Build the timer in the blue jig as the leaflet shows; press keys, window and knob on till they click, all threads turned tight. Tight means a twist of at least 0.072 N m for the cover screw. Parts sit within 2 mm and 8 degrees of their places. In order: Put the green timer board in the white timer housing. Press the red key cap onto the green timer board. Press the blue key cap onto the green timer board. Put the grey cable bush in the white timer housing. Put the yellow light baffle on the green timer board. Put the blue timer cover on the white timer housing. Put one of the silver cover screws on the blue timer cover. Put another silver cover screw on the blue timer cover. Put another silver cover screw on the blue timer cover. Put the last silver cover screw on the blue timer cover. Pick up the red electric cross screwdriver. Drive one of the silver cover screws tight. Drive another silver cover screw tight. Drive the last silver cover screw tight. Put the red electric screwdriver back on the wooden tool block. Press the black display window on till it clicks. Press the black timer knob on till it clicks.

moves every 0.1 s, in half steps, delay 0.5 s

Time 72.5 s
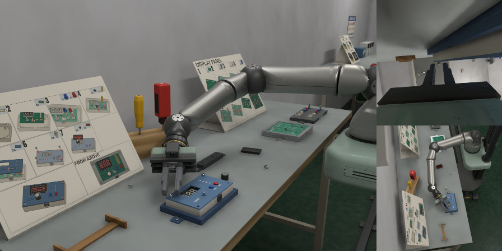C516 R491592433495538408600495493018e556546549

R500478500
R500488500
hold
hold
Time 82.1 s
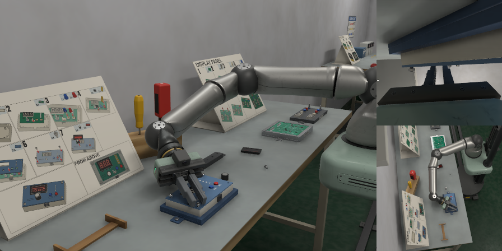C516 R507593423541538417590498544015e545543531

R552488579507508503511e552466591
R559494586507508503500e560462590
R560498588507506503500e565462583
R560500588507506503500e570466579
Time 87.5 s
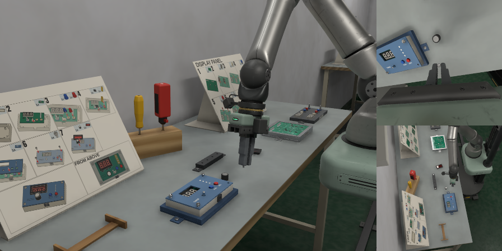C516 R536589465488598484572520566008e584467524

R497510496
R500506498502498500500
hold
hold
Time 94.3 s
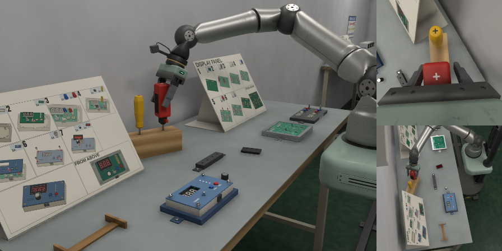C516 R477564533462589476448500585068e587498567

R500498500
R500488500
R500474500
R500450500
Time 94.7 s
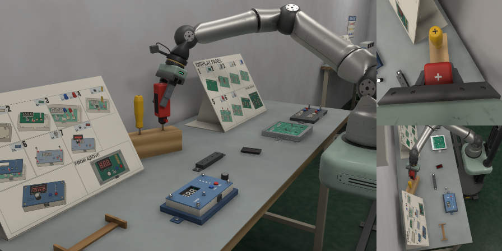C516 R477564533462589476448500585041e587498567

R500430502
R502420500
R502420498e508476487
R506430485
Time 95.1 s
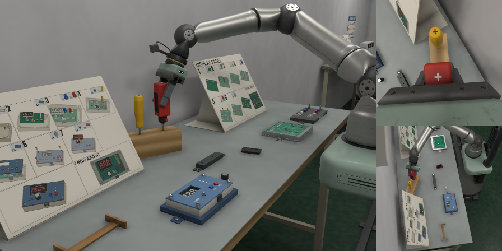C516 R477563533462589476448501585042e587498567

R512442472
R522460446500502500500
R531480425500504500500
R538494412500504500500e521462477
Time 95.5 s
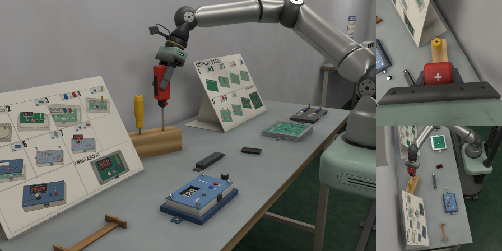C516 R477548533462589476448500585042e588493564

R539502407500504500500
R539508409
R541512407500502500500
R541516407500504500500
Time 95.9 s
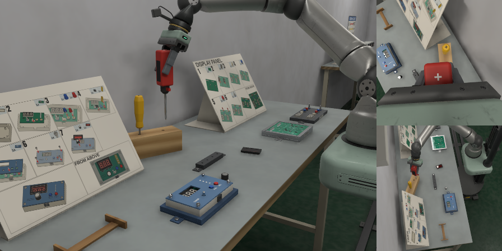C516 R481537524461589477449500586042e591486560

R539518407e502470461
R539522409500502500500e498474460
R539524411500502500500
R539526411500504500500
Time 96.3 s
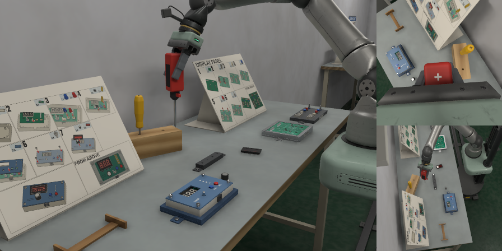C516 R489538504460589478451500587042e595478554

R538530414
R531534425500502500500
R526532442500502500500
R517526463
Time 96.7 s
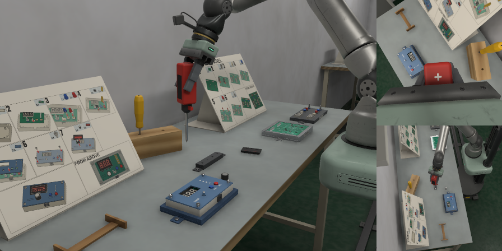C516 R498543483460589479453500588042e596470544

R508518483
R503508495
hold
hold
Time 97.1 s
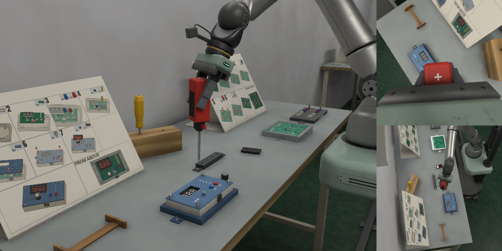C516 R505550467459589480455499589042e595464532

hold
R500500502e497504507
R500502502
R500504502
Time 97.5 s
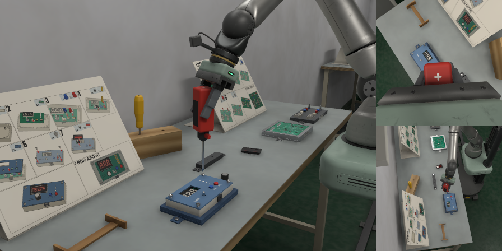C516 R507554462459589480455500590042e593463527

R500506500
R500510500
R500512500
R500512500
R498518500500502500500
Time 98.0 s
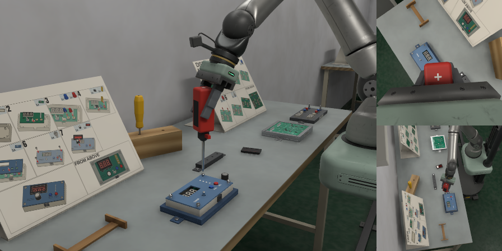C516 R507555462459589480455500590042e593463528

hold
hold
R498518502498500500500
hold
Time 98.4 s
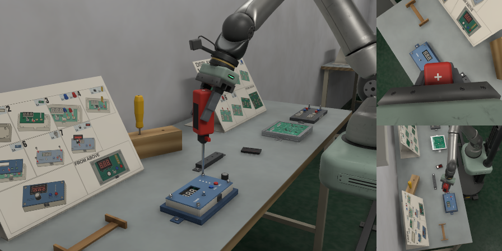C516 R507556462459589480455500589042e592464528

R498518500
R498518500
hold
R498518500
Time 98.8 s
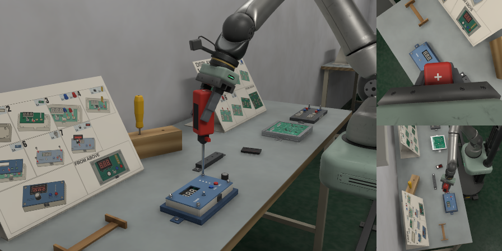C516 R507556462459589480456500590042e592464527

hold
R498518500
hold
hold
